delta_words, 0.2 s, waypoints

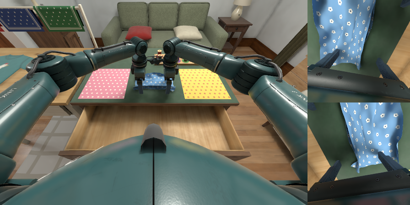R 75 427 464, -1 100 -1, 1 1 100, 110. L -66 426 464, -1 100 0, -1 0 -100, 110. Base. Head 0 52. Camera 1239, 0 79 62, 100 0 0

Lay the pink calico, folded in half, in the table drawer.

R up 4 tipaway 0 open 1 L up 3 tipaway 0 B500500500
